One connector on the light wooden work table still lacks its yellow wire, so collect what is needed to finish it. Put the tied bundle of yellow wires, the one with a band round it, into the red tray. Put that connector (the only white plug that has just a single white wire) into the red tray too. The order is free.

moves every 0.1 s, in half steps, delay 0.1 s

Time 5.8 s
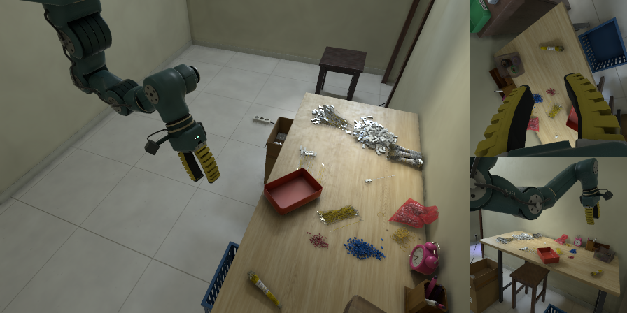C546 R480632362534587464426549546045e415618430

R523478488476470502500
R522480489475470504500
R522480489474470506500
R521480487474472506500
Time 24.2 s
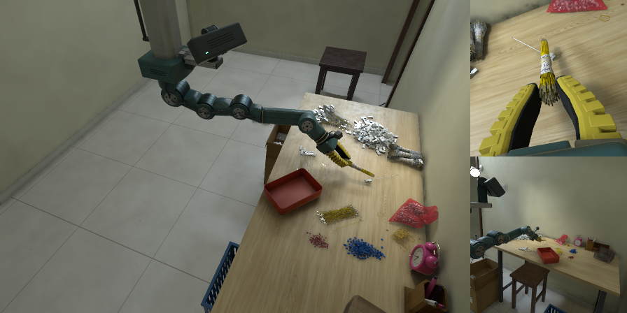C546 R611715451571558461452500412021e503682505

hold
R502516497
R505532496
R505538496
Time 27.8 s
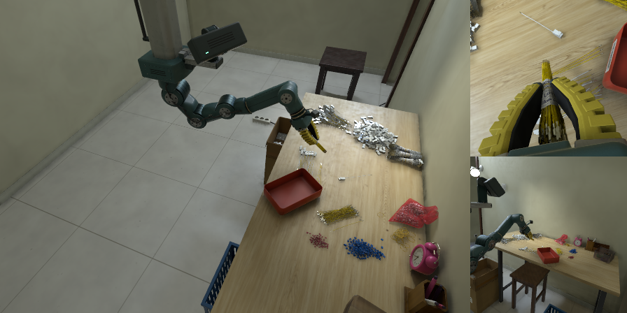C546 R578700465554579471448504415009e487686512

R469496441519528490500
R469496441519528490500
R467496440518528492500
R467494440517530491500
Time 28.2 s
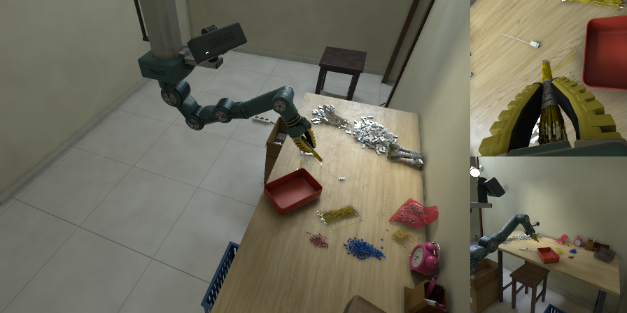C546 R571699452554579471433520429009e484687505

R469494441518530489500
R469496441519528490500
R467494440519528490500
R467494440518528489500
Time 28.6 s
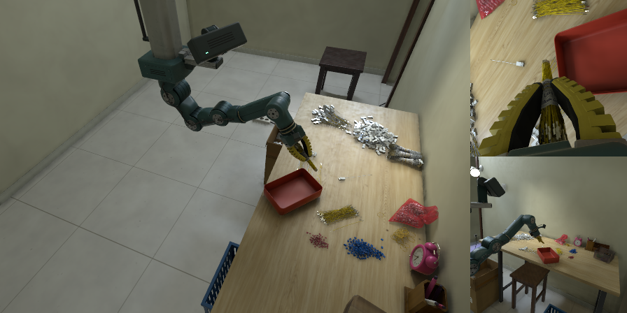C546 R564698440553579471421534448009e482686499

R470496444518528489500
R472496448517526491500
R475496454519526490500
R486498472533548482500
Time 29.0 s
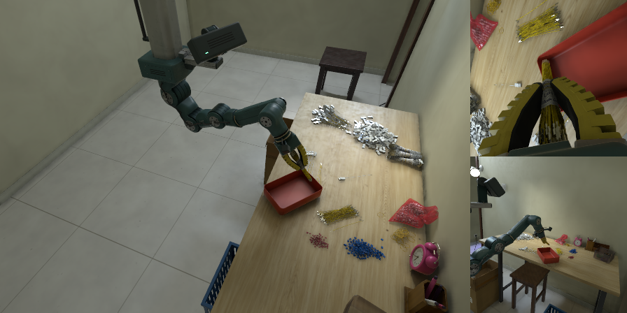C546 R558697428553579471416545470009e480685493

R494500490550574473500
R499500502556586470500
R501500503559586469500
R502500501559586469500
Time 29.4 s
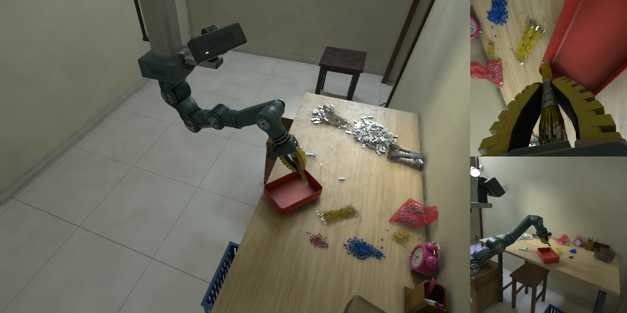C546 R557696426554579470428561533009e479684491

R501500498559588469500
R500500500560588467500
R500500500560588467500
R500500500560588467500
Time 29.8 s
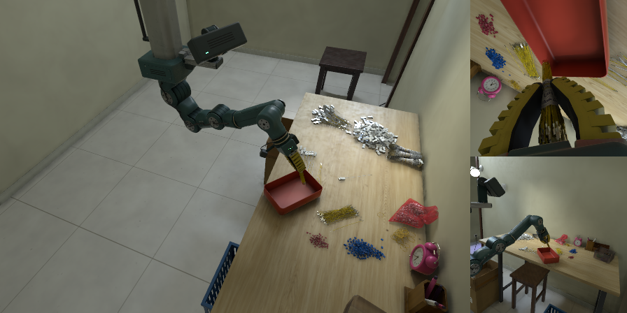C546 R557697426554579471483544588009e479684491

R500498500560586467500
R500498500560586467500
R498498499561588470500
R500500500561588470500
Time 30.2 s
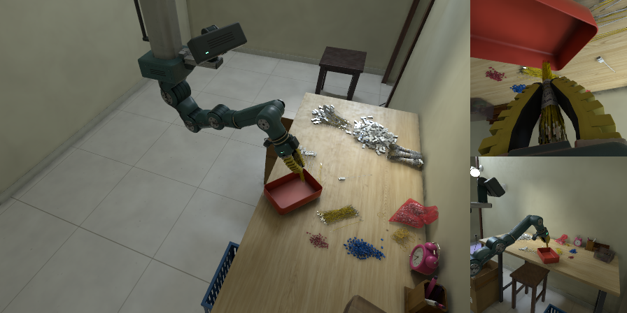C546 R557696426554579471548499587009e479685491

R502500501560588467500
R500500500560588467500
R500500500559588469500
R500500500559588469500
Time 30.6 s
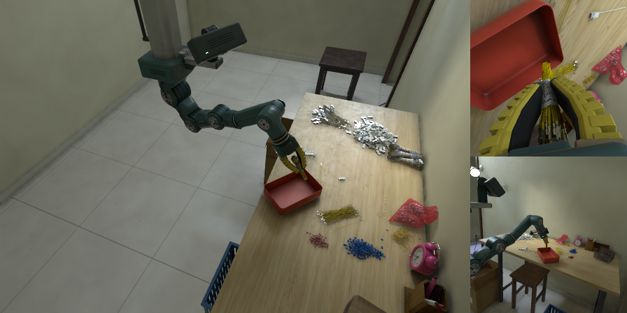C546 R557697426553579471584455531009e480684491

R500500500560588467500
R500500500560588467500
R500500500559588469500
R500498500559588469500
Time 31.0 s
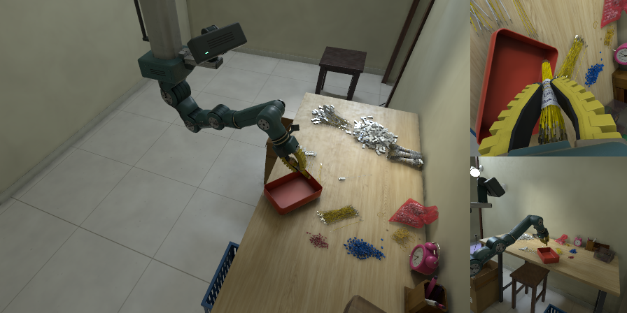C546 R557697426553579471566439455009e480685491

R500498500560588467500
R500500500558588466500
R500500500553582470500
R500500500536550481500
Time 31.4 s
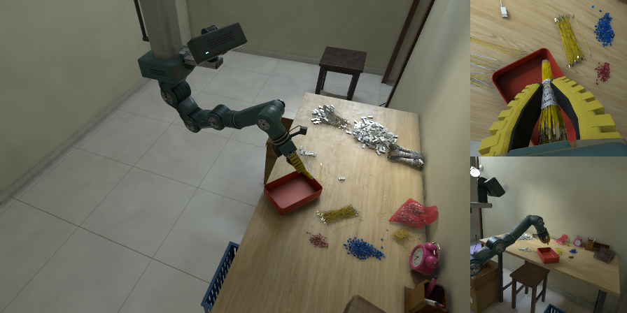C546 R557697426554579471499466406009e480685491

R500500500513518493500
R500500500503504499500
hold
R500500500
